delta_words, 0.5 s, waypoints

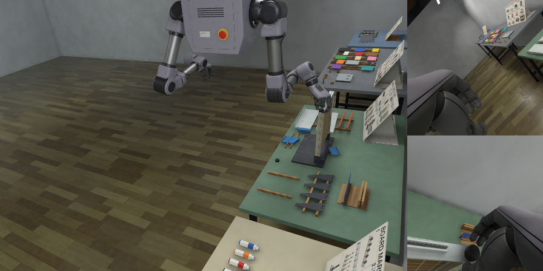R 547 754 1520, 0 100 0, 58 0 -81, 36, tips 15 21 124, 23 72 125, 5 72 125, -11 40 66, -27 38 59. L -43 660 1913, 4 96 27, -58 24 -78, 25, tips 15 -27 124, 22 -67 125, 5 -66 125, -11 -40 66, -27 -38 59. Base. Camera 1095, -5 49 87, 99 10 0

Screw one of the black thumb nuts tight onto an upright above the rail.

R near 2 ccw 34 close 1t500500500i500499500m500499500r500500500l500500500 L down 1 open 1t500500500i500499500m500500500r500500500l500500500 B500500500
